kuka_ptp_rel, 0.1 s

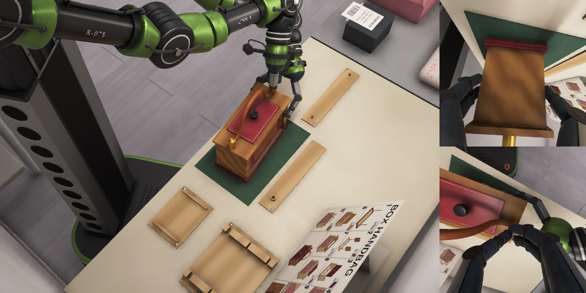R joints -52 39 39 -27 -107 -44, 458 180 980, 0 1 -100, -9 100 1, 0, tips 0 -9 145, 12 5 144, -12 9 146. L joints 23 15 41 69 -72 125, 456 182 871, -27 -76 -58, 94 -33 0, 97, tips 0 57 146, 12 -56 146, -12 -57 147. Torso joints 835. Base. Camera 551 -637 2039, -15 48 -86, 97 24 -4

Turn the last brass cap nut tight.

R: PTP_REL {A1 -0.65, A2 -3.17, A3 5.53, A4 -3.72, A5 4.69, A6 -10.95}
R: SET_thumb({thumb_x 0.0, thumb_y 1.2, thumb_z 0.0})
R: SET_index({index_x 0.0, index_y 2.0, index_z 1.4})
L: PTP_REL {A1 0.02, A2 0.02, A3 -0.05, A4 0.01, A5 -0.01, A6 -0.04}
L: GRIP(81.5)
L: SET_thumb({thumb_x 0.0, thumb_y -2.3, thumb_z -0.5})
L: SET_index({index_x 0.0, index_y 1.6, index_z -0.3})
L: SET_middle({middle_x 0.0, middle_y 1.4, middle_z -0.3})
